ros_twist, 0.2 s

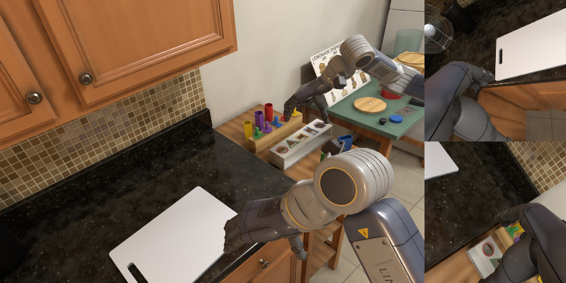R 510 -223 285, 0 0 -100, 100 0 0, 96, tips 15 -12 123, 24 105 124, 6 106 125, -10 40 71, -21 38 70. L 496 275 336, 0 0 -100, -100 0 0, 96, tips 15 12 123, 21 -106 124, 4 -106 125, -13 -107 122, -28 -104 102. Base. Camera 401 558 795, 41 -70 -59, -90 -41 -15

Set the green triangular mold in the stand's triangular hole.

right_twist: {linear: {x: 0.000, y: 0.000, z: 0.000}, angular: {x: 0.00, y: 0.00, z: 0.00}}
right_gripper: {position: 0.096}
right_thumb: {thumb_x: 0.000, thumb_y: 0.000, thumb_z: 0.000}
right_index: {index_x: 0.000, index_y: 0.000, index_z: 0.000}
right_middle: {middle_x: 0.000, middle_y: 0.000, middle_z: 0.000}
right_ring: {ring_x: 0.005, ring_y: -0.001, ring_z: 0.000}
right_little: {little_x: 0.001, little_y: -0.004, little_z: 0.005}
left_twist: {linear: {x: 0.000, y: 0.000, z: 0.000}, angular: {x: 0.00, y: 0.00, z: 0.00}}
left_gripper: {position: 0.096}
left_thumb: {thumb_x: 0.000, thumb_y: 0.000, thumb_z: 0.000}
left_index: {index_x: 0.000, index_y: 0.000, index_z: 0.000}
left_middle: {middle_x: 0.000, middle_y: 0.000, middle_z: 0.000}
left_ring: {ring_x: 0.000, ring_y: 0.000, ring_z: 0.000}
left_little: {little_x: 0.000, little_y: 0.000, little_z: 0.000}
cmd_vel: {linear: {x: 0.000, y: 0.000}, angular: {z: 0.00}}
